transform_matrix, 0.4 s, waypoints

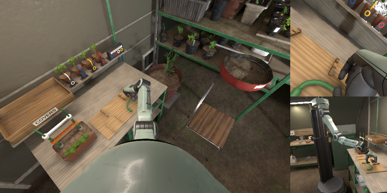R 718 125 48, 0 0 -100, 61 79 0, 10, tips 22 36 129, 24 77 130, 8 53 90, -13 48 80. Base. Camera 103 1 929, 58 1 -81, 1 -100 0
matrix: -0.791 0.612 0.001 0.718 0.612 0.791 0.004 0.125 0.001 0.004 -1.000 0.048; gripper: 0.010; thumb: 0.022 0.036 0.129; index: 0.024 0.077 0.130; middle: 0.008 0.053 0.090; ring: -0.013 0.048 0.080
base: 0.000 0.000 0.000

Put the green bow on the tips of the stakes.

matrix: -0.791 0.611 -0.001 0.718 0.611 0.791 -0.005 0.127 -0.002 -0.004 -1.000 0.007; gripper: 0.009; index: 0.023 0.077 0.130; ring: -0.013 0.049 0.080
